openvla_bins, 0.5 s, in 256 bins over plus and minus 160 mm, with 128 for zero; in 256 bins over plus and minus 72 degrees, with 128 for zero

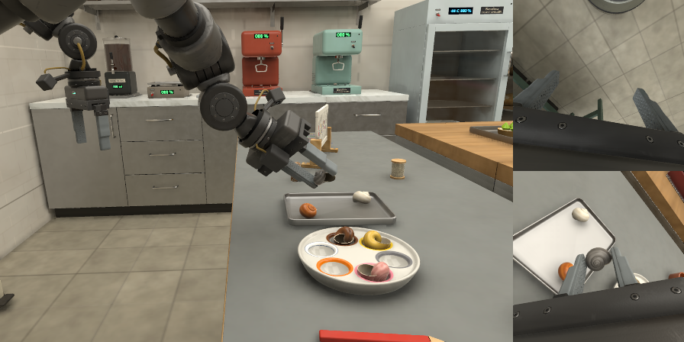R 111 6 643, 80 52 31, 57 -48 -66, 37. L -367 -67 830, 2 96 27, -73 -17 66, 110. Camera 269, -2 -96 -27

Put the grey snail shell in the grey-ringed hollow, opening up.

144 138 84 72 102 115 84 128 128 128 128 128 128 255
